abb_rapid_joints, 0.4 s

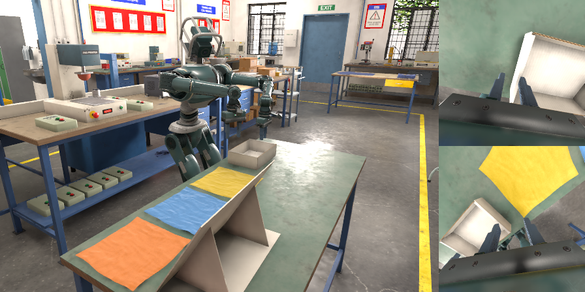R joints 113 61 -118 101 -80 81 -113, 458 -332 185, 0 0 -100, -51 -86 0, 50. L joints 88 10 -101 80 90 -79 69, 475 -4 92, -1 0 -100, -1 -100 0, 30. Torso joints 403. Base. Camera 1128 -1545 621, -49 80 -33, 85 53 1
T_ROB_R: MoveAbsJ [113.3,61.0,-117.5,100.6,-80.3,81.1,-113.5], vmax, fine, tool0;
T_ROB_R: g_MoveTo 49.9;
T_ROB_L: MoveAbsJ [87.6,10.2,-101.1,80.0,90.2,-78.6,69.4], vmax, fine, tool0;
T_ROB_L: g_MoveTo 29.9;
Set_torso [402.6];
Set_base [0.0,0.0,0.0];

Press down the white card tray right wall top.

T_ROB_R: MoveAbsJ [113.1,60.8,-117.5,100.3,-80.3,81.1,-113.6], vmax, fine, tool0;
T_ROB_L: MoveAbsJ [85.9,9.8,-101.8,78.8,89.0,-77.4,68.9], vmax, fine, tool0;
Set_base [0.0,0.2,0.0];
